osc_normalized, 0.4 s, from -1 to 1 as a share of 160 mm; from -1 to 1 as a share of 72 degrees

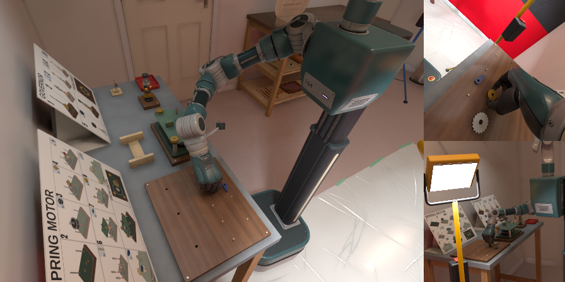R 456 60 16, 0 -1 -100, -23 97 -1, 12, tips 15 27 124, 16 65 126, 7 45 63, -10 42 56, -22 41 51. Base. Camera 658 470 671, -30 -65 -70, -93 36 7

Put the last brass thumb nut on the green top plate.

[-0.012, -0.082, 0.208, 0.001, 0.000, 0.028, 1.00, 0.000, 0.000, 0.000, 0.000, 0.000, 0.000, 0.000, 0.000, 0.000, -0.001, 0.013, -0.007, -0.003, 0.006, -0.006, 0.000, 0.000, 0.000]
